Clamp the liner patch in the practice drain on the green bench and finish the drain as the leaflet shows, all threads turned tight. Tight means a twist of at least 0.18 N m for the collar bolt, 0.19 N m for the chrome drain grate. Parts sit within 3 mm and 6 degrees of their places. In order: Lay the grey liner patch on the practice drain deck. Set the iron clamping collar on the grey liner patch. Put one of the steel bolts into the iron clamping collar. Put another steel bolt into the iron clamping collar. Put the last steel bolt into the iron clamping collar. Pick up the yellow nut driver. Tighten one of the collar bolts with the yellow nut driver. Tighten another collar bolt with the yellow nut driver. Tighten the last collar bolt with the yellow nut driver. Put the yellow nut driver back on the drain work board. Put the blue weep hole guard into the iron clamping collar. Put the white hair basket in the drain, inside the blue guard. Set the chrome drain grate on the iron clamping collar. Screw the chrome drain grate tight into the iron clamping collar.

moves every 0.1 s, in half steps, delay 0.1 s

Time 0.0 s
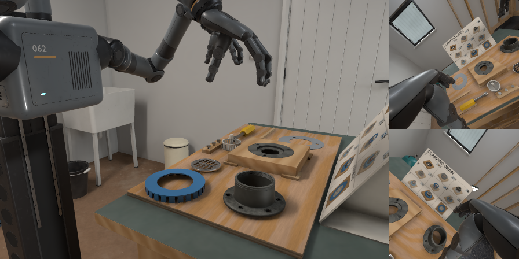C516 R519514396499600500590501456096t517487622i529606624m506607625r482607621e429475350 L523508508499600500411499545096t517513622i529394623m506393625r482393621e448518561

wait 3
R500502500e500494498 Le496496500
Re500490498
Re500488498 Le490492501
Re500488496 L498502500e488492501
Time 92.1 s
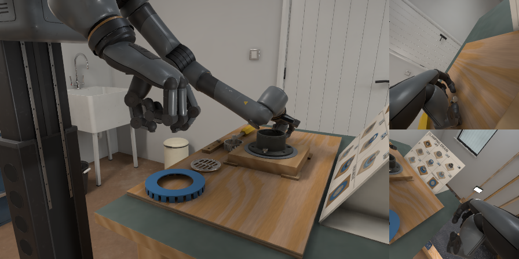C516 R486530351500600500597500475009t517529607i525564609m506544575r487540567e398434316 L573579488492594534430519431012t517474607i526433609m506456575r487460567e484507493

L500502500497498506500t500496500i499505499
Li499505500
Li499505500
Lt500499500i499505500
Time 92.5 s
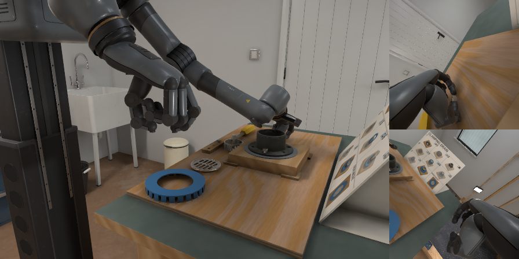C516 R486530351500600500597500475009t517529607i525564609m506544575r487540567e398434316 L573579488488594532430515430005t517469607i525439609m506456575r487460567e485506493

Lt500498500
Lt501500500i500501499
Lt501498499i500503498m500500498r500500498
Lm500500497r500500497
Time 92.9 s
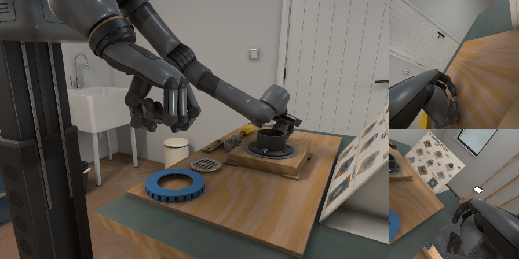C516 R486530351500600500597500475009t517529607i525564609m506544575r487540567e398434316 L573579488488594532430515430003t517469608i525443609m506456575r487460567e485506493

Lt501496498i500504498m500500497
Lt500496499m500500497r500500497
Li500504499m500500497r500500497
Lm500500497r500500497
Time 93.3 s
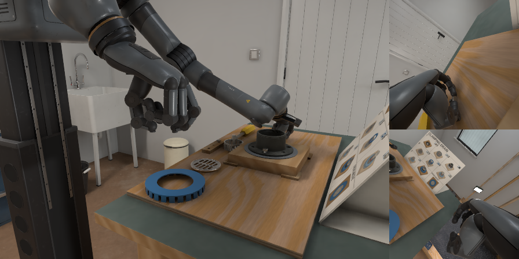C516 R486530351500600500597500475009t517529607i525564609m506544575r487540567e398434316 L573579488488594532430515430001t517468607i525444608m506456571r487459564e485506493

Lm500500497r500500497
Lm500500497r500500497
hold
L500498500m500499498r500499498
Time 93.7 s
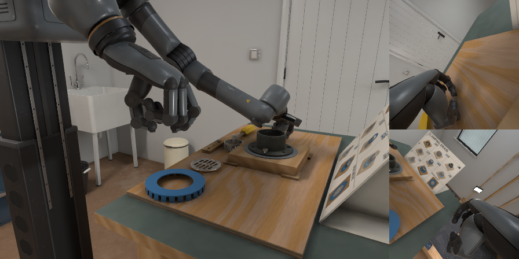C516 R486530351500600500597500475009t517529607i525564609m506544575r487540567e398434316 L573579488488594532430515430001t517468607i525444609m506456568r487459560e485506493

L500494500
L500492502
L500490502t501496499i500504498m500500499r500499500
L500486500
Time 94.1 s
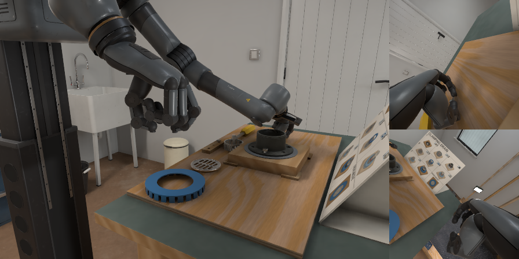C516 R486530351500600500597500475009t517529607i525564609m506544575r487540567e398434316 L573578488488594532430515430001t517468607i525444609m506455566r487458558e485506493

L500486500
L498492500
hold
L500500500
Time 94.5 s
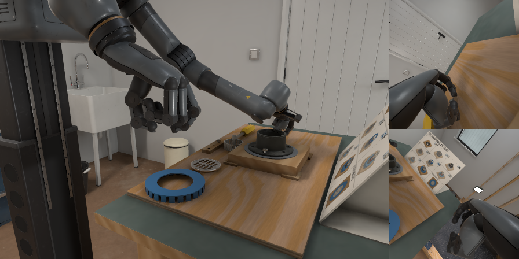C516 R486530351500600500597500475009t517529607i525564609m506544575r487540567e398434316 L573575488489594532430515430001t517467607i525444609m506455565r487458558e484507495

hold
hold
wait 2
L500482500e503496514
L496464500
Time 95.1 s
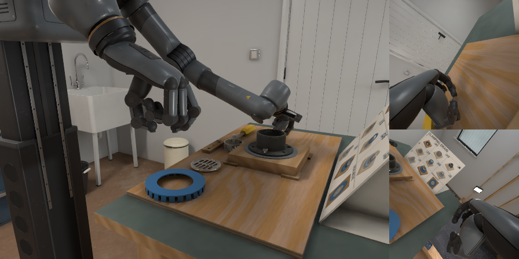C516 R486530351500600500597500475009t517529607i525564609m506544575r487540567e398434316 L573575488488594532430515430001t517467607i525444609m506455565r487458558e484506494

L480456496492500497500
L463456489483498492500
L441462483473498487500
L426468477467498483500
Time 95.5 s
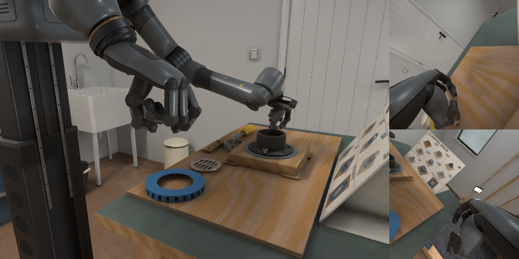C516 R486530351500600500597500475009t517529607i525564609m506544575r487540567e398434316 L566565485494598521431511428001t517467607i525444609m506455565r487458558e477510506

L418472474466496481500
L418474474463496483500
L422482473463498483500
L424490473465498483500e410512536
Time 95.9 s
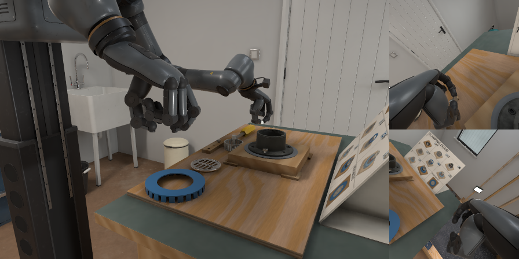C516 R486530351500600500597500475009t517529607i525564609m506544575r487540567e398434316 L551560479506600498433502426001t517467607i525444609m506455565r487458558e462514514

L428496475467496485500e413506532
L432504476469498485500
L432510476469498485500
L434514476469498487500
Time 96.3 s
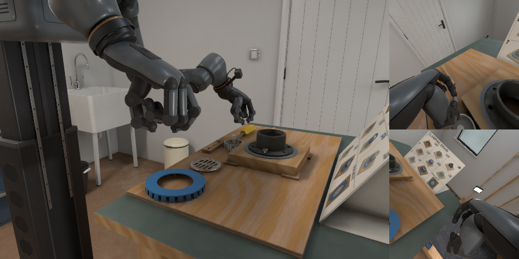C516 R486530351500600500597500475009t517529607i525564609m506544575r487540567e398434316 L534560472519594472434491425001t517467607i525444609m506455565r487458558e438516521

L436516476469498487500
L436516476469498485500
L436516476469498485500e416478514
L438518476471498487500
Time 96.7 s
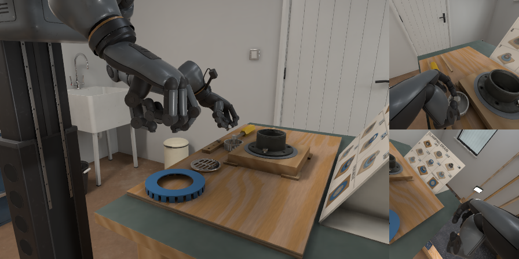C516 R486530351500600500597500475009t517529607i525564609m506544575r487540567e398434316 L521563465529583452434481427001t517467607i525444609m506455565r487458558e419513524

L451522481475498488500
L463526487481500490500
L473530489486500495500
L479530492490500495500
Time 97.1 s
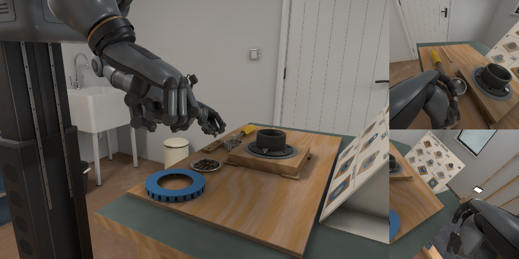C516 R486530351500600500597500475009t517529607i525564609m506544575r487540567e398434316 L512567462534573441433475430001t517467607i525444609m506455565r487458558e410510523

L482530494490500495500
L486524495492500497500
L492516497
hold
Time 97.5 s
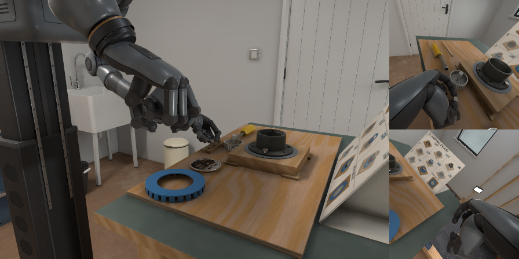C516 R486530351500600500597500475009t517529607i525564609m506544575r487540567e398434316 L509572460536569437432473431001t517467607i525444609m506455565r487458558e404509520

L500500500
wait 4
L498500498
L496500496
L495502493
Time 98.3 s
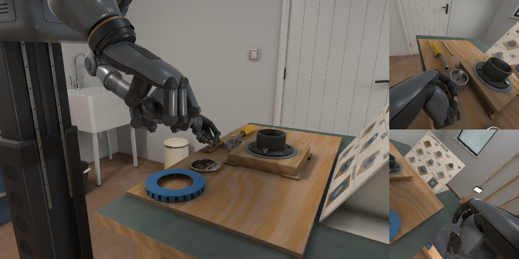C516 R486530351500600500597500475009t517529607i525564609m506544575r487540567e398434316 L509572460536569437432473432001t517467607i525444609m506455565r487458558e404509520

L495502493
hold
L498500500
hold
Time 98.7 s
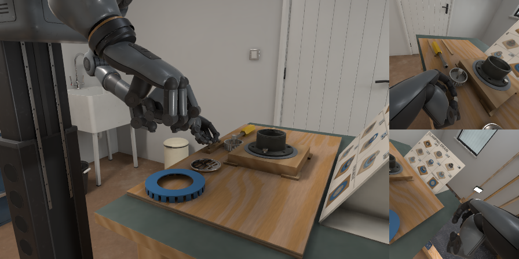C516 R486530351500600500597500475009t517529607i525564609m506544575r487540567e398434316 L508573459536569437432473431001t517467607i525444609m506455565r487458558e404509519

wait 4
L500502498
L500506498
L500508498
L500508500
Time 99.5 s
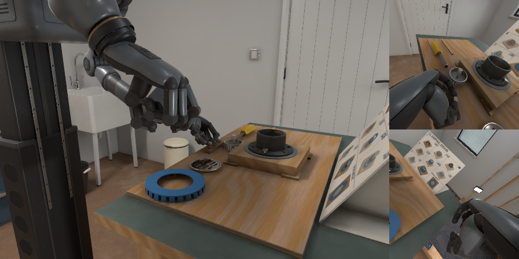C516 R486530351500600500597500475009t517529607i525564609m506544575r487540567e398434316 L508573458536569437432473432001t517467607i525444609m506455565r487458558e404509519

hold
L500502500
hold
hold
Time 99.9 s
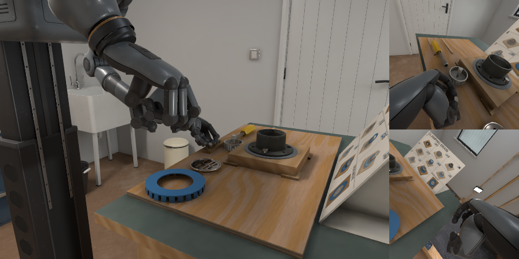C516 R486530351500600500597500475009t517529607i525564609m506544575r487540567e398434316 L508574458536569437432473432001t517467607i525444609m506455565r487458558e404510518

hold
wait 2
L500500502
L498500504
hold
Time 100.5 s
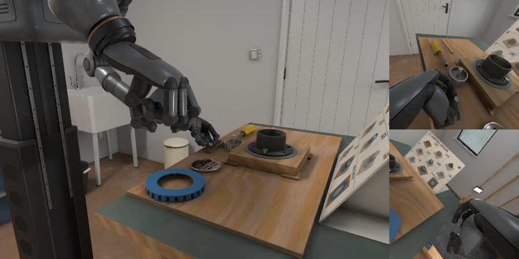C516 R486530351500600500597500475009t517529607i525564609m506544575r487540567e398434316 L508574459536569437432473432001t517467607i525444609m506455565r487458558e404510518

L498502504
L500502504
Le503498506
hold
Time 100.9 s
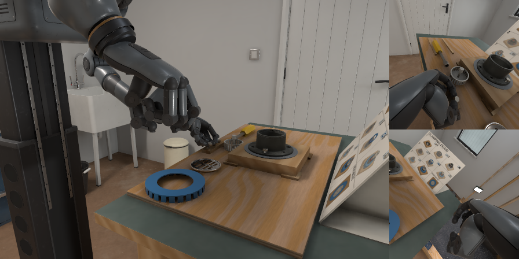C516 R486530351500600500597500475009t517529607i525564609m506544575r487540567e398434316 L507575459536569437433473431001t517467608i525445609m506455565r487458558e404509519

hold
hold
L500500500498500498500
L498500502494500497500
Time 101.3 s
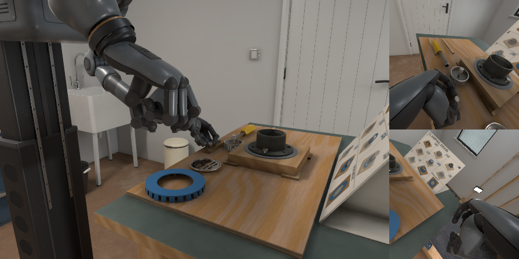C516 R486530351500600500597500475009t517529607i525564609m506544575r487540567e398434316 L507575459536568437432473432001t517467608i525445609m506455565r487458558e404509519

L498500502492500497500
L500500504492500495500
L500502502494500495500
L500502502494500497500
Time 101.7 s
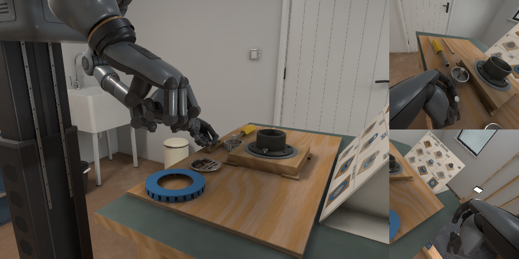C516 R486530351500600500597500475009t517529607i525564609m506544575r487540567e398434316 L507574460538564433432471433001t517467608i525445609m506455565r487458558e402508519

hold
L500502500
hold
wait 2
Lt501498499i500502499
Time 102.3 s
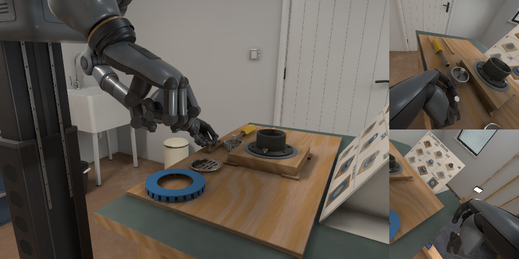C516 R486530351500600500597500475009t517529607i525564609m506544575r487540567e398434316 L507574460539563432431470433000t517467608i525445609m506456565r487458558e401508518

L500500500t500501500i500501500
Li500499500
Lt500502500i500498500
Lt500502500i500497500
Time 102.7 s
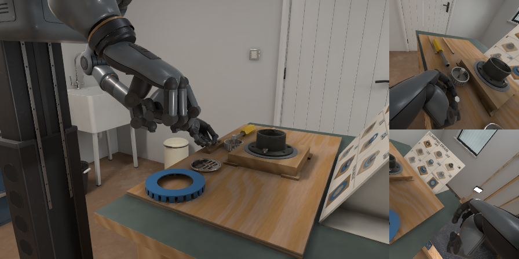C516 R486530351500600500597500475009t517529607i525564609m506544575r487540567e398434316 L507574460538563432432470433001t517468608i525445609m506455565r487458558e401508518

Lt500503500i500496500
Lt500505500i501492500m500500502r500501503
Lt501503500m500499505r500501505
Lm500500507r500501505
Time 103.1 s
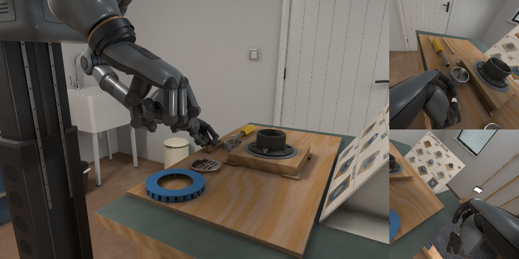C516 R486530351500600500597500475009t517529607i525564609m506544575r487540567e398434316 L507574460538563432432470433009t517472608i525438609m506456565r487458560e401508518

Li500498500m500500506r500501505
Lm500501509r500501504
L502502500m500500509
L502500500m500499506
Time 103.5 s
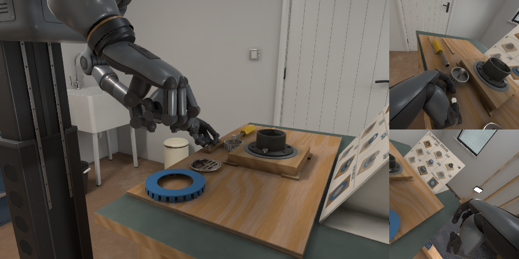C516 R486530351500600500597500475009t517529607i525564609m506544575r487540567e398434316 L507574459539563432432470433010t517473608i526435609m506457574r487460566e401508518

L502488500508500505500t500497499i500503499m500499500
L502476500519498510500t500495498i499505498m500500496r500500497
L502480496546494520500t500495498e530524479
L501496492569490531500t500501501i500498501m500500499r500500501e551548442
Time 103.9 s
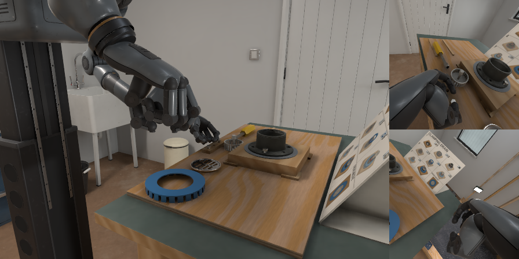C516 R486530351500600500597500475009t517529607i525564609m506544575r487540567e398434316 L507571460536572440434475429005t517470606i525438608m506457575r487460565e404510518

L499500488571490533500m500499501e579552447
L499502490558492527500e587542466
L500502496537496517500e560524479
hold
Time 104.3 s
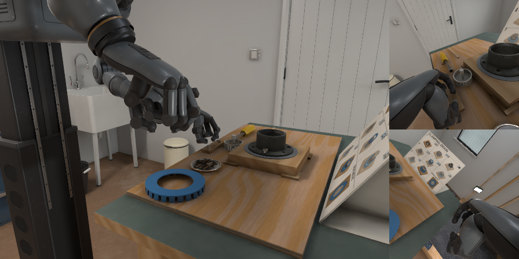C516 R486530350500600500597500475009t517529607i525564609m506544575r487540567e398434316 L507572459521596481441498419008t517471608i526436609m506456575r487460567e419518510

hold
hold
hold
hold
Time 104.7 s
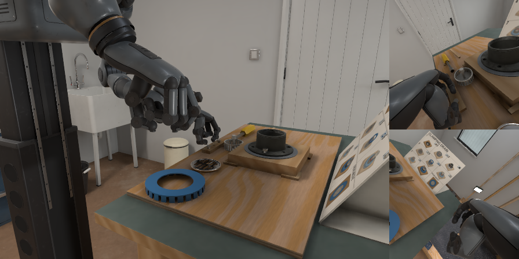C516 R486530351500600500597500475009t517529607i525564609m506544575r487540567e398434316 L507572460520597484441499419009t517471608i526436609m506456575r487460567e420519509

hold
hold
hold
hold
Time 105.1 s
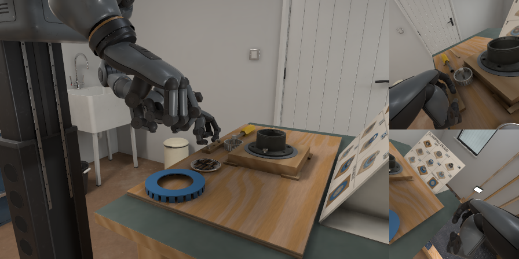C516 R486530351500600500597500475009t517529607i525564609m506544575r487540567e398434316 L507572460520597484441499419009t517471608i526436609m506456575r487460567e420519509

L502510500
L504520502
L504524502
L502520502
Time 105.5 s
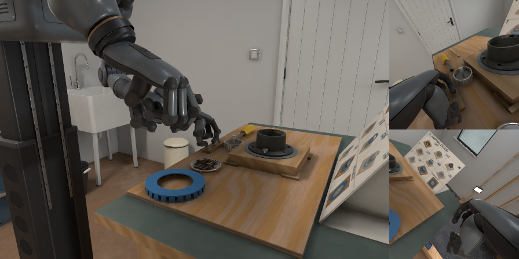C516 R486530351500600500597500475009t517529607i525564609m506544575r487540567e398434316 L507575460520597484441499419009t517471608i526436609m506456575r487460567e420519509

L500512502
L500506502
hold
hold
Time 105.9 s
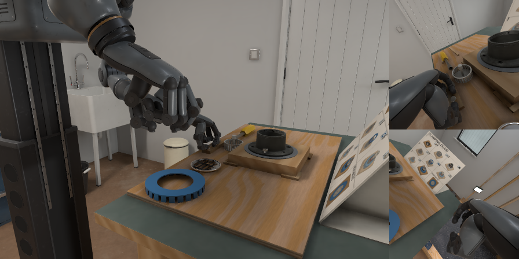C516 R486530351500600500597500475009t517529607i525564609m506544575r487540567e398434316 L507577460520597484441499419008t518471607i526436609m506456575r487460567e420519509

Lt499501501
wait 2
L500502500t499496501i499505500
L500500498
Li500505500
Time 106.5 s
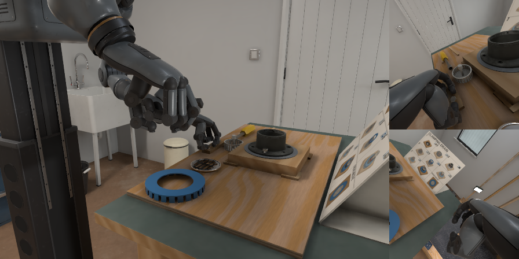C516 R486530351500600500597500475009t517529607i525564609m506544575r487540567e398434316 L507577460520597484441499419006t517470607i525438609m506456575r487460567e420519509

Lt500498500i499505500
Li499505500
Lt500503500i500501500
Lt500500499i500501498m500500499r500500499
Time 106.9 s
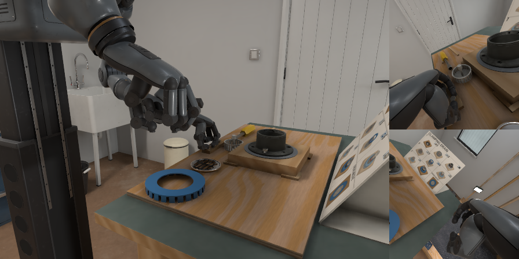C516 R486530351500600500597500475009t517529607i525564609m506544575r487540567e398434316 L507577460520597484441499419002t517468607i525443610m506456575r487460567e420519509

Lt501498499i500502498m500500497r500500497
hold
Lt501496499i500503499m500500497r500500497
Li500503499m500500497r500500497
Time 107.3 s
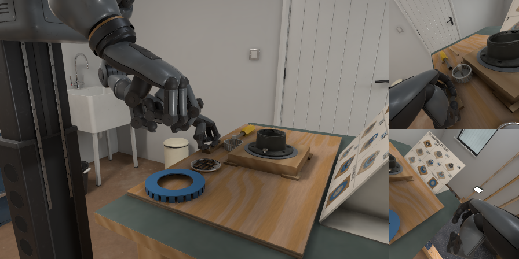C516 R486530351500600500597500475009t517529607i525564609m506544575r487540567e398434316 L507577460520597484441499419002t517468607i525443608m506456572r487460564e420519509

Lt500498500m500500497r500500497
L500498500i500502499m500500497
L500488500r500499499
L500472500i500502500
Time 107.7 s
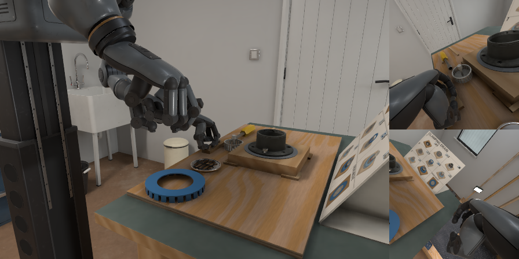C516 R486530351500600500597500475009t517529607i525564609m506544575r487540567e398434316 L507576460520597484441499419002t517468607i525444608m506456569r487460561e420519509

L502450500
L506430501e504500502
L516406499500504500500e514502499
L532392497500508500500e531508493
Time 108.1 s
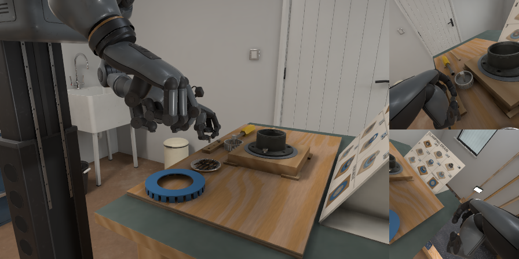C516 R486530351500600500597500475009t517529607i525564609m506544575r487540567e398434316 L509564460520597484441499419002t517468607i525443609m506456568r487459561e421519509

L569414492500516500500e560514485
L605450490500522500500e588514484
L628480488500526500500e602508487
L628502488500526500500e597500491
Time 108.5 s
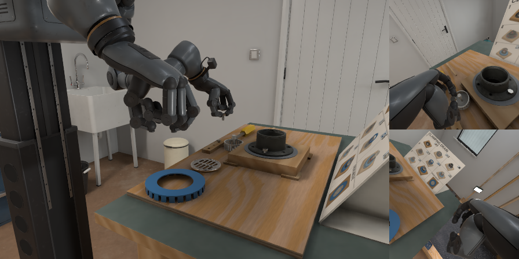C516 R486530351500600500597500475009t517529607i525564609m506544575r487540567e398434316 L526549458518597482431499427002t517468607i525444609m506456568r487459561e437521506

L601540489500522500500
L569572494500514500500t501496499i500504498
L532574497500506498500r500500499
L510556499m500500499
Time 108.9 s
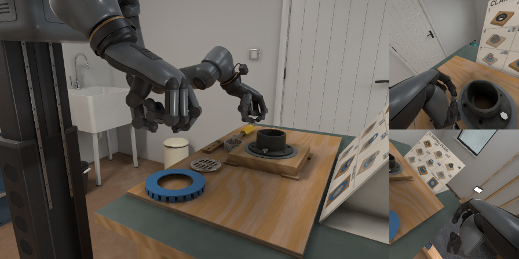C516 R486530351500600500597500475009t517529607i525564609m506544575r487540567e398434316 L545559457514597480422498437001t517468607i525444609m506456568r487459561e448521505

L500532500i500504498m500500498r500499498
Lt500497499i500503498
Lm500499500r500500501
Li500503499m500500501
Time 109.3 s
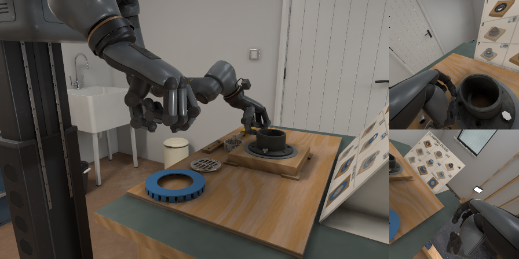C516 R486530351500600500597500475009t517529607i525564609m506544575r487540567e398434316 L546564456515597480422499438001t517468607i525444609m506456567r487458559e448521505

Lm500500502
L498500500500502500500
hold
hold
